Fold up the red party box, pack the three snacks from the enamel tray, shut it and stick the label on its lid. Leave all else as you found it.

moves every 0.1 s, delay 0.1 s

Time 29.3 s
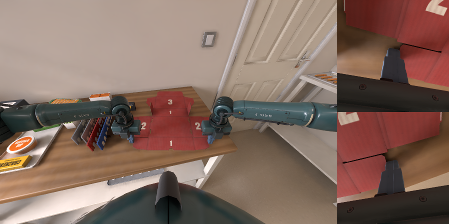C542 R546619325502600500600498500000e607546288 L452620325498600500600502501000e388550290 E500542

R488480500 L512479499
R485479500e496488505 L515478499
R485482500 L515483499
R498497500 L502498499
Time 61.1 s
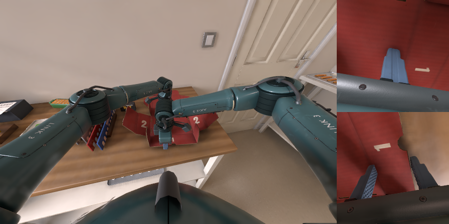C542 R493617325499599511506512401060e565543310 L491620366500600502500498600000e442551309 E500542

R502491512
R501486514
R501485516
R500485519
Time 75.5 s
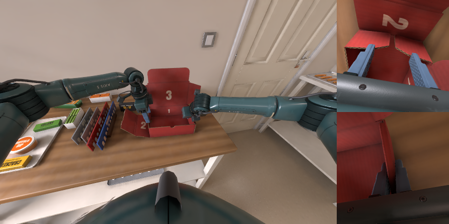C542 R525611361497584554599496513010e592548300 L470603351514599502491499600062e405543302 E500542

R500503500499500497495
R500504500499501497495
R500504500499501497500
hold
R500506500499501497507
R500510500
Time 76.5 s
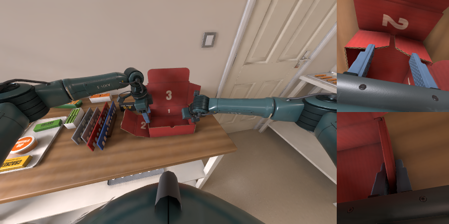C542 R525613362498584554599495512012e592549300 L470603351514599502491499600062e405543302 E500542

R499517500499500498507
R500519500
R500520500
hold
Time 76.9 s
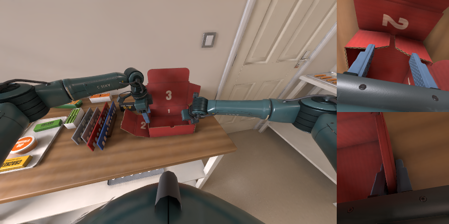C542 R525616362498585553599494512012e591550301 L470603351514599503491499600062e405543303 E500542

hold
hold
R498514499501500499510 L496488498499500500460
R498510498501501499503 L492471497499501500460
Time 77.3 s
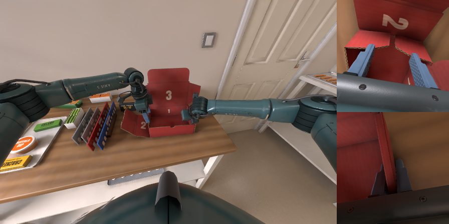C542 R525616362498585552599494512012e591550301 L470603351514599503491499600062e405544303 E500542

L489468499502507500460
L487481498504514499460
L485491499504518499461
L485495500504519499500
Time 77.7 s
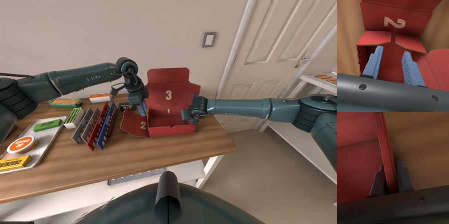C542 R525616361499586552599494512015e591550300 L466593349515599503500497600030e400539300 E500542

L485496499505519499500
L485496499505519498500
L485497499505519498500
L485498500504519498500
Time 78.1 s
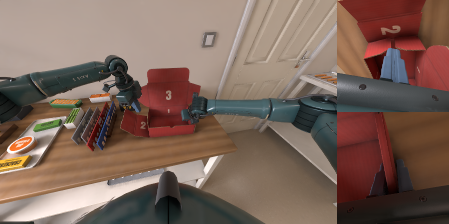C542 R525616361499585552599494512015e591550300 L460591348518598506528489596000e394539296 E500542

L485499499504520499500
L485499499505520499500
L486501499505519498500
L485502500504519498500
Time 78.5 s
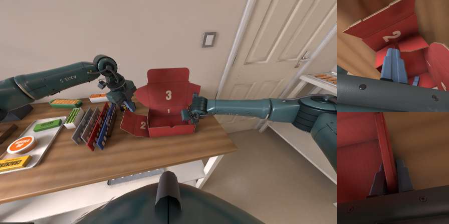C542 R525616361499585552599494512015e591550300 L454589348522597507553482583000e388540291 E500542

L485502499504519499500
L485502499505519499500
L486503499505520498500
L485503499505520498500
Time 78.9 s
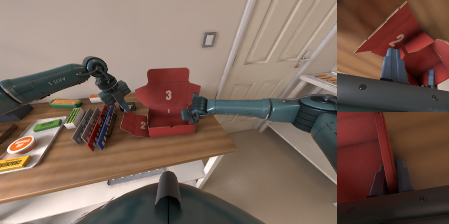C542 R525616361499585552599494512015e591550300 L447590347526596507573475564000e384542287 E500542

L485502500505519499500
L485502500505519499500
L485503499504520499500
L486504499504519498500e494500493
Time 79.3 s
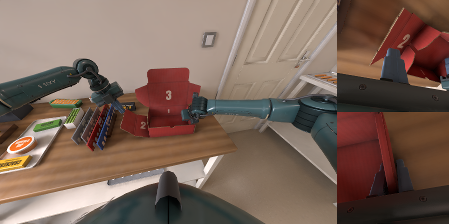C542 R525616361499585552599494512015e591550300 L441590347530595507587470539000e380543283 E500542

L488508500504517499500
L491514500504514499500
L497525500502509499500
L503531501501504499530
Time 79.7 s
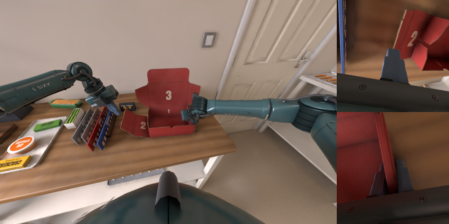C542 R525616361499585552599494512015e591550300 L436594346533594504593466514000e378545280 E500542

L513528503501501496500
L522519504501500492540
L531508504501500487540
L535500504501500484539
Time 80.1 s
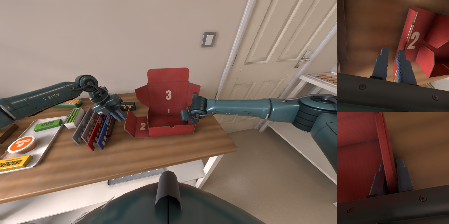C542 R525616361499585552599494512015e591550301 L441604347539592505591461510021e379550281 E500542

L532496504502500482500
L528495504502500482500
L529495504501500484500
L533496504501500487500
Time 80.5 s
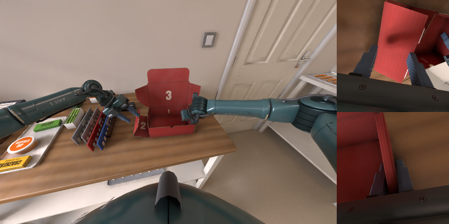C542 R525616361499585552599494512015e591550300 L454603348560580507579439509057e380555281 E500542

L536497504501500492500e512505512
L537499504e515501516
R498510499 L540510504500501501500
L535522503499500505500
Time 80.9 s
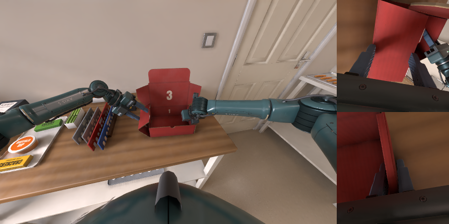C542 R526616362499585552599493512015e591550301 L466598351569572509571430508058e384556286 E500542

R497510500 L523529503500499511500
L512530503500498516500
L506530504500498519500
L504530504501498520500
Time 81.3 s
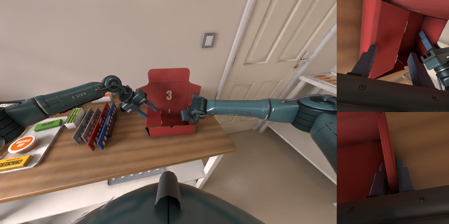C542 R525616362499585553599494512015e591550302 L475597352558580511580441508056e390552293 E500542

L503530505502498520500
L502529506502498520497
L501529507503498519500
L501528508504498518500
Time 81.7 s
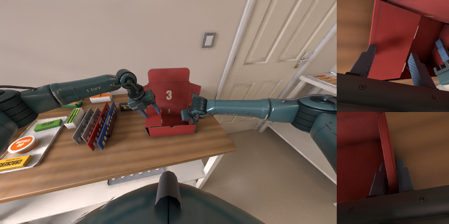C542 R525616362499585552599494512015e590550302 L476600352531594512594468510054e399545300 E500542

L500529507504499517500
L499529508505499516491
L497531509509499512500
L496533510513500508485
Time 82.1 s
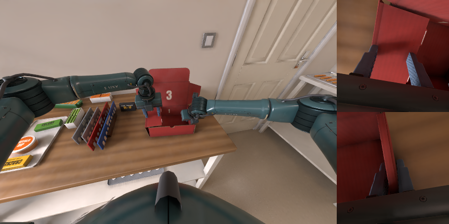C542 R525616362499585553599494512015e590550302 L476602352502599516599496511049e410540306 E500542

L493537511516501505500
L492540509518501503485
R500504504499500500500 L500504505496500499500
L502505505487500496507
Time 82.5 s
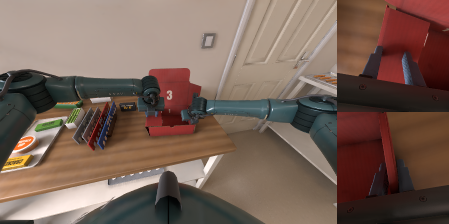C541 R525616363500585553599494511016e590551303 L474602354489592538599507512033e412538307 E500542

hold
hold
hold
hold
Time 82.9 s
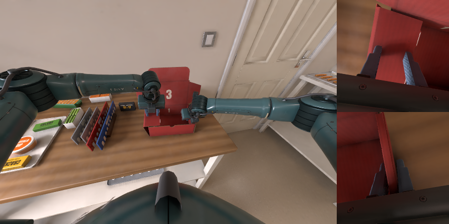C542 R525615362500586551599494511015e590549301 L475601353492596527599505512039e413537306 E500542

L497504501500500500472
L497503501499500501500
L498503501498500501487
L499502501498500501500
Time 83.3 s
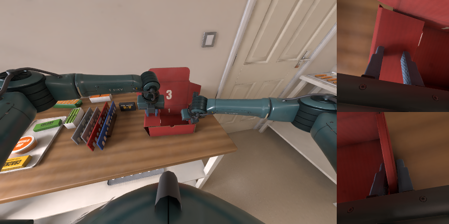C542 R526615361500586552599493511015e591550301 L475601353492596527599505511027e413537305 E500542

L498501501498500502514
L498500501498500502500
L498499501498500501514
L498498501498500501500
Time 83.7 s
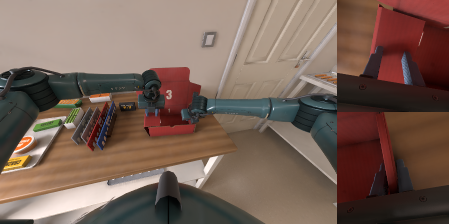C542 R525615361500586552599494511015e591550300 L475601353490597523599508511034e414537306 E500542

L498498500497500501514
L497499500496500501500
L495500500496500500513
L494501500496500499500
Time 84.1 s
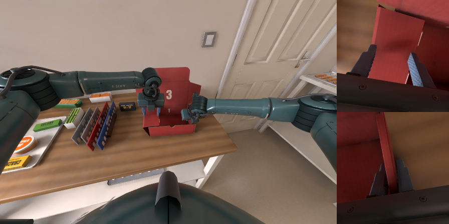C542 R525615361500586552599494511015e591550300 L474600353489597519599509510057e415536306 E500542

L494502500497499498511
L495503500497499496500
L496504500497500493500
L496505501498500491500
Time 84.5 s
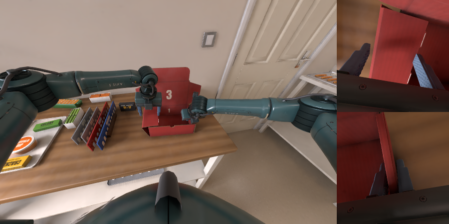C542 R525615361500586552599494511015e591550300 L472600352492599515599506511077e413537305 E500542

L497506501499500489500
L499507500499500487500
L500508500500501485500
L500509500500501484500
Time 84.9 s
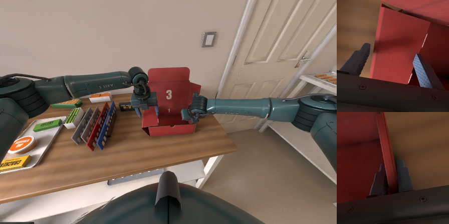C542 R525616361500586552599494511015e591550300 L471602352508599512599490511077e405541302 E500542

L501508500500500484492
L505506501500500488500
L508505501500500493489
L512504502500500494500
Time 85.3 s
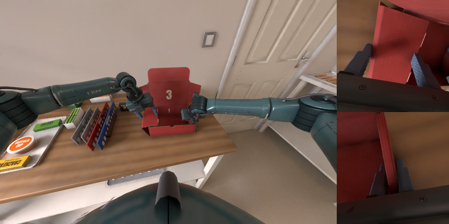C542 R525616361500586552599494511015e591550300 L472604353530595513594469510069e398547298 E500542

L512502502501500495500
L507501501501500497500
L504501501
hold
